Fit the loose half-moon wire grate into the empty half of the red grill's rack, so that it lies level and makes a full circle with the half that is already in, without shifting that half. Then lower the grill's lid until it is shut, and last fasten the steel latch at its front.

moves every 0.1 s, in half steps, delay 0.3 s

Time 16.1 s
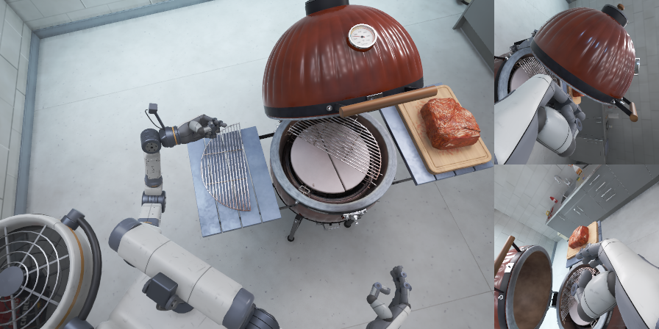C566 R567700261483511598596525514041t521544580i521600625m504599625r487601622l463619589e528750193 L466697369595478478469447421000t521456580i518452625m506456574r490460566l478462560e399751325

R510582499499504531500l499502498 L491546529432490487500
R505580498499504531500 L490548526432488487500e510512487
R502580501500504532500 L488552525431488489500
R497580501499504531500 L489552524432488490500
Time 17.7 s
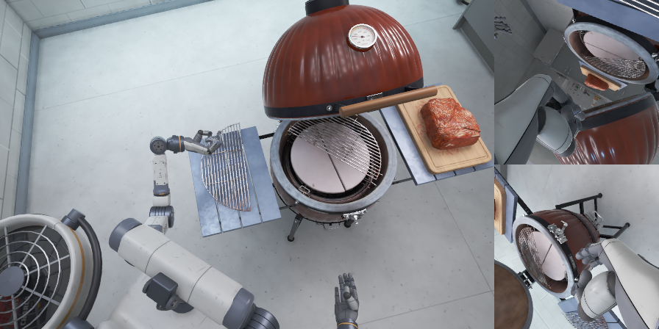C566 R561768262489496599538592508041t521544580i521600625m504599625r487601622l462622587e493764195 L455745389571502571438454563000t521456580i518452625m506456574r490460566l478462560e404762314

R450556511502500526500e485480478 L481558485434480491500
R450552511502500526500e488484480 L482556483434478491500
R453546511499500522500e487488486 L481556480431478492500
R460536510499500518500e492490489 L481554480433478493500
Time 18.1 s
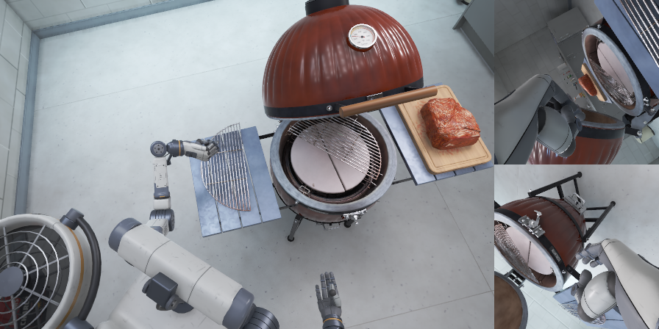C566 R551781264491494599519598508041t521544580i521600625m504599625r487601622l462622587e487758188 L450759386561535571426492567000t521456580i518452625m506456574r490460566l478462560e405763311

R468526508499500513500e497490489 L483550477433478493500
R477520505501500510500e500492491 L482548474432476494500
R486512504501500507500e500496496 L481546473434476495500
Re501498498 L480546475435476494500
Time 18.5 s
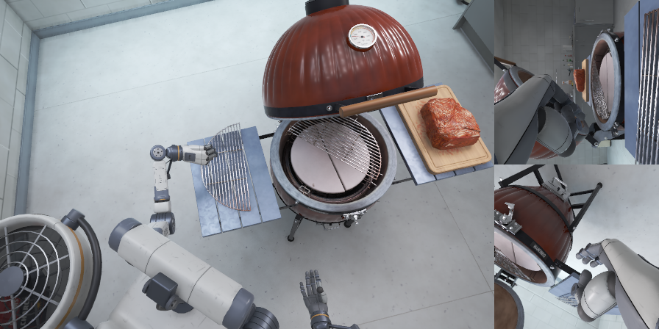C566 R541791267493492599503600509041t521544580i521600625m504599625r487601622l462622587e485755185 L446773381554564555417528549000t521456580i518452625m506456574r490460566l478462560e405765308

L478550474435476494500
L478558474437476495500
L475574484452480496500
L472588496473488499500
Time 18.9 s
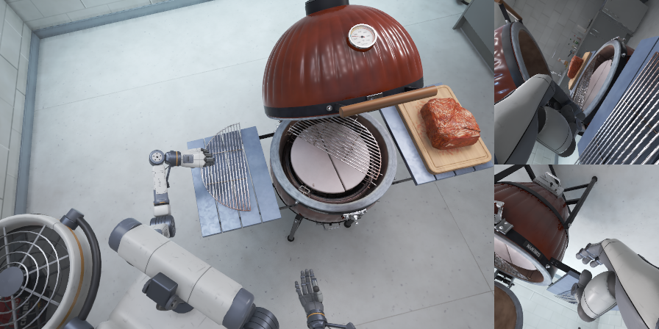C566 R539793267493491599499600509041t521544580i521600625m504599625r487601622l462622587e485754184 L442784374551582527414549514000t521456580i518452625m506456574r490460566l478462560e405766305

L474580502491496500500
L482560504497500501500
L491532504
hold
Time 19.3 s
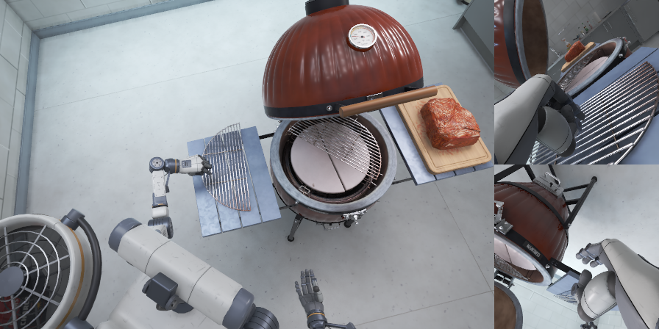C566 R539793267493491599499600509041t521544580i521600625m504599625r487601622l462622587e485754184 L436800371551586507415552488000t521456580i518452625m506456574r490460566l478462560e403766304

hold
hold
L500500500
L500502500
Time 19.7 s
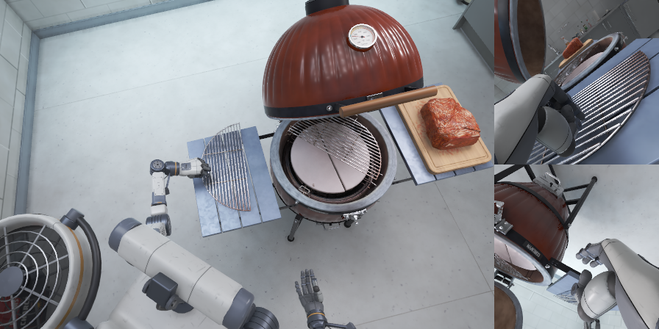C566 R539793267493491599499600509041t521544580i521600625m504599625r487601622l462622587e485754184 L435806371551586507415552488000t521456580i518452625m506456574r490460566l478462560e401765306

L499504502
L499508502
L501510503
L501510503
L499508502
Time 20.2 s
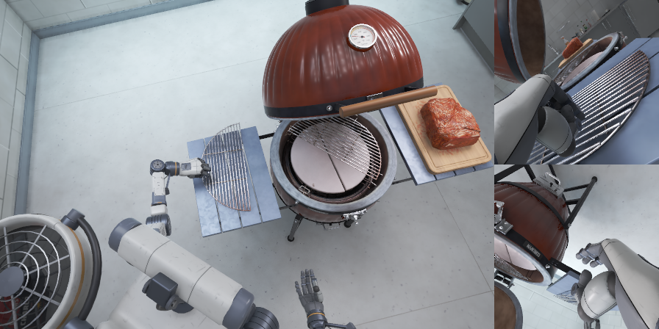C566 R539793267493491599499600509041t521544580i521600625m504599625r487601622l462622587e485754184 L435807371551586507415551488000t521456580i518452625m506456574r490460566l478462560e401765306

L499508502
L499510502
L499510502
L499508502
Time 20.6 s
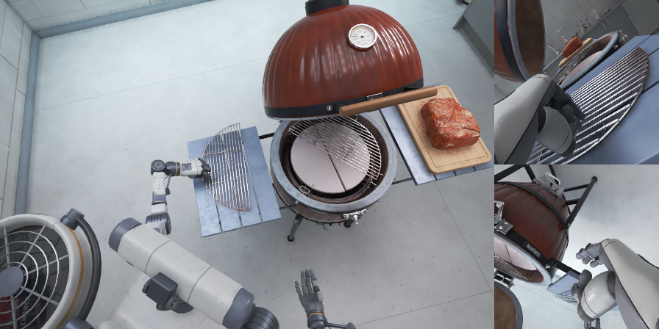C566 R539793267493491599499600509041t521544580i521600625m504599625r487601622l462622587e485754184 L435809372551586507415551488000t521456580i518452625m506456574r490460566l478462560e401765307

L499508502
L499510502
L499510502
L500508500
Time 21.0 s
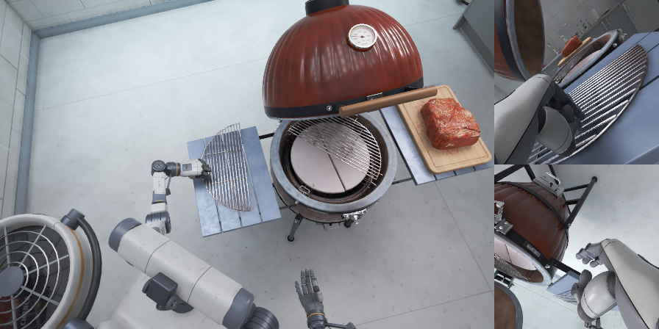C566 R539793267493491599499600509041t521544580i521600625m504599625r487601622l462622587e485754184 L434811372551586507415551488000t521456580i518452625m506456574r490460566l478462560e401764309

L500508500
L500510500
L500510500i499499500
L500500500
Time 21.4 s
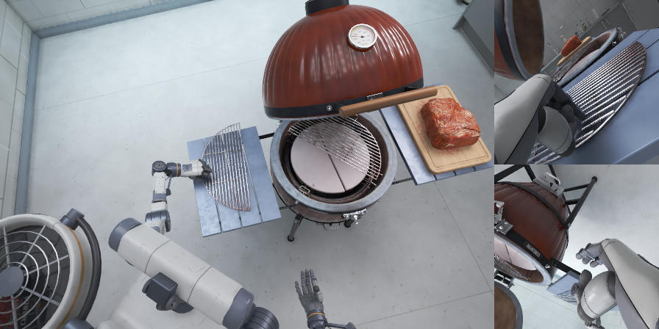C566 R539793267493491599499600509041t521544580i521600625m504599625r487601622l462622587e485754184 L434813372551586507415551488000t521456580i518452625m506456574r490460566l478462560e401763310

Li500501500
Li499497501
Li500499500
Li500502499
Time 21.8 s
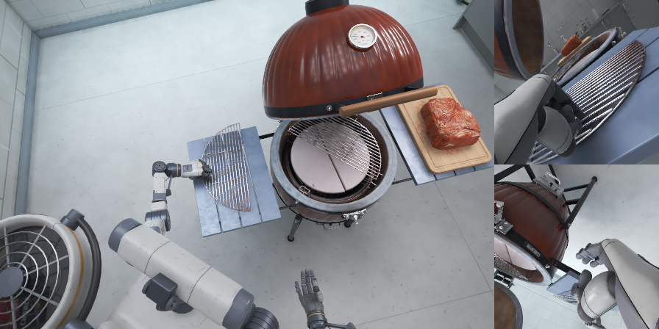C566 R539793267493491599499600509041t521544580i521600625m504599625r487601622l462622587e485754184 L434813372551586507415552488000t521456580i517451625m506456574r490460566l478462560e401763310

Li500501500
Li500501500
L498504499i500499500
L498506499i500501500
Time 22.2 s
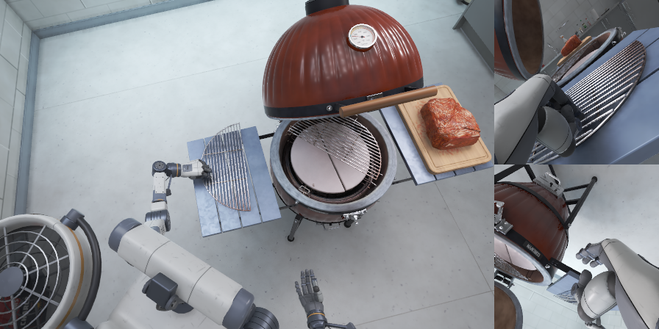C566 R539793267493491599499600509041t521544580i521600625m504599625r487601622l462622587e485754184 L434813372551586507415552488000t521456580i517452624m506456574r490460566l478462560e401763310

L500508500
hold
L500508500i500502499
hold
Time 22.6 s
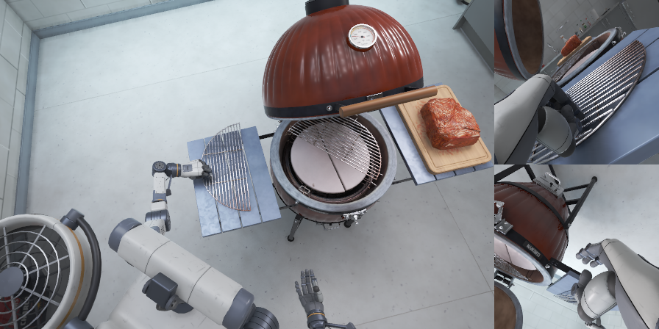C566 R539793267493491599499600509041t521544580i521600625m504599625r487601622l462622587e485754184 L434813372551586507415552488000t521456580i517451625m506456574r490460566l478462560e401763310

L501508494i500501500
L503506483i500499500
L504506472i500501500
L505508466
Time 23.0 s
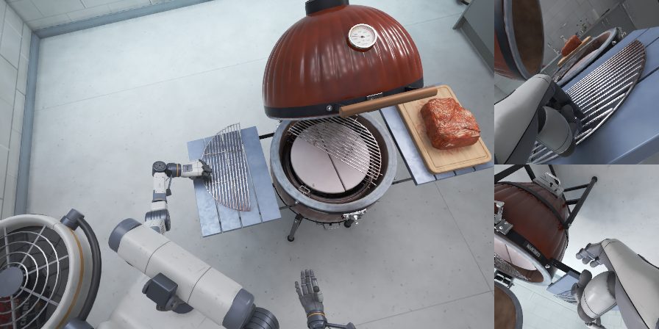C566 R539793267493491599499600509041t521544580i521600625m504599625r487601622l462622587e485754184 L434814372551586507415552489000t521456580i517451625m506456574r490460566l478462560e401763310

L507508463i500501500
L508508461i500504499
L506508464
L506510469i501504498
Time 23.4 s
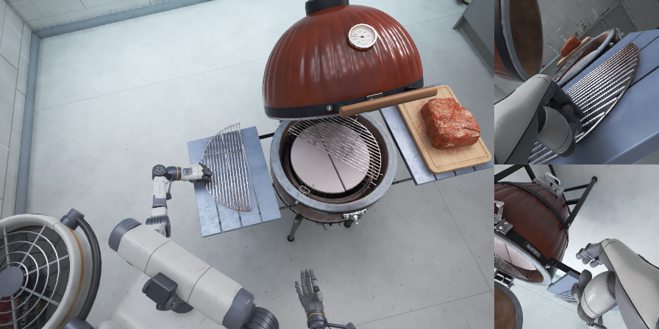C566 R539793267493491599499600509041t521544580i521600625m504599625r487601622l462622587e485754184 L435814368551586508415552488000t521456580i517450625m506456574r490460566l478462560e401766305

L504508477i501505498
Li500503499
Li500501500
L500508496i500502499
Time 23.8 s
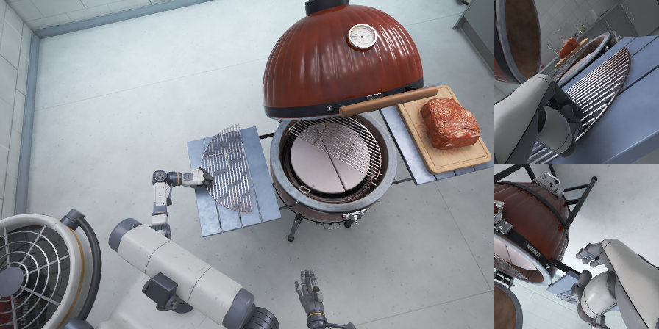C566 R539793267493491599499600509041t521544580i521600625m504599625r487601622l462622587e485754184 L436814362551586508415552488000t521456580i517451625m506456574r490460566l478462560e401768298

Li501506498
hold
L505508491500498500500i501509497
L510508485500496500500i501506497
L516508475497494501500
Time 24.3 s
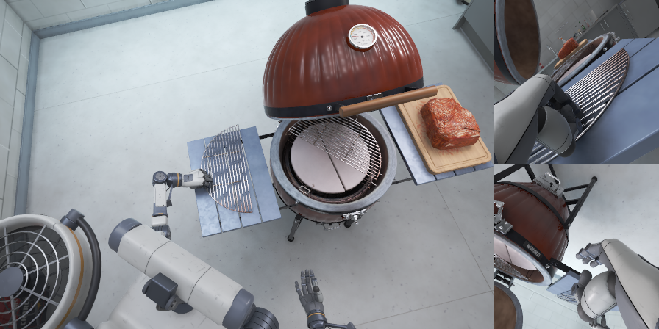C566 R539793267493491599499600509041t521544580i521600625m504599625r487601622l462622587e485754184 L436814361551586507415552488000t521456580i517450625m506456574r490460566l478462560e401769297

L521510466497492501500e502510451
L529508461498490499500i500501500e496510441
L534508455498490499500e496508436
L538508452498488499500i500499500e498504433
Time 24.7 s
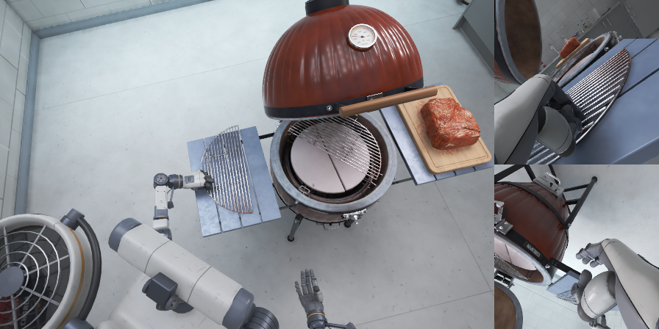C566 R539793267493491599499600509041t521544580i521600625m504599625r487601622l462622587e485754184 L438814360551586509415552486000t521456580i518456623m506456574r490460566l478462560e403770293

L539510451498488499500e498500433
L542510450497488498500i499497501e499498436
L542508450497488498500e501496436
L541508452498488499500e499492440
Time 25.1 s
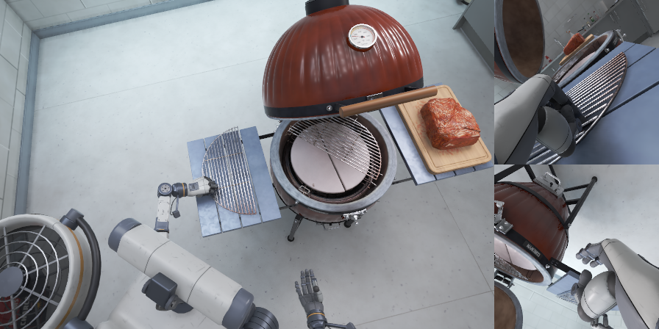C566 R539793267493491599499600509041t521544580i521600625m504599625r487601622l462622587e485754184 L443814353549586514417551479000t521456580i519461620m506456574r490460566l478462560e401771280

L539508455498488499500e499490444
L536506460499488497500e497490452
L534506464498490499500e495490460
L529506468498492499500i500498501e494490469
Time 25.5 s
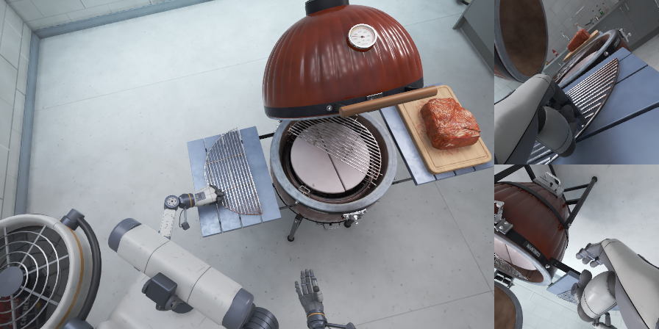C566 R539793267493491599499600509041t521544580i521600625m504599625r487601622l462622587e485754184 L450814344548586518419551471000t521456580i519463619m506456574r490460566l478462560e400770268

L523506476500494500500i499497502e496492477
L514502487501496498500i499498502e499494486
Li499496502
Li499494502
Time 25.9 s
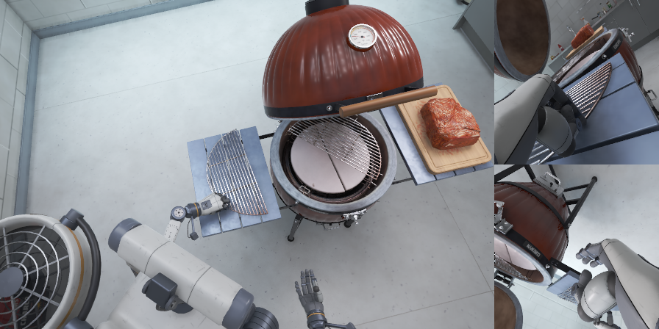C566 R539793267493491599499600509041t521544580i521600625m504599625r487601622l462622587e485754184 L456815337546586521422551464000t521456580i519462620m506456574r490460566l478462560e399768259

Li499494502
Li499493503
L503486499e487496499
L503466499i499494502e470492500
